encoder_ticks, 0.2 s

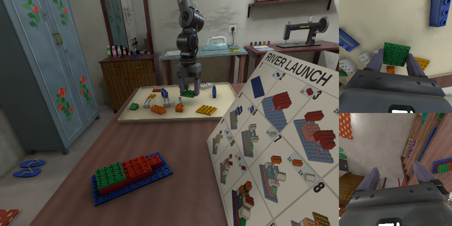R joints -22 4 -15 119 -15 -97 31, 280 -146 212, 0 0 -100, 0 100 0, 94. L joints -43 59 -14 89 -29 -21 14, 98 506 57, -1 0 -100, 80 60 0, 62. Torso joints 662. Base. Camera 809 172 351, -85 28 -45, 35 93 -9
1795,2099,1873,3404,1872,947,2404,94,1562,2719,1893,3055,1714,1805,2212,62,662,0,0,2048

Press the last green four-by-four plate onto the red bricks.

1795,2099,1873,3404,1872,947,2403,94,1643,2696,1861,3084,1665,1734,2205,52,662,0,0,2048
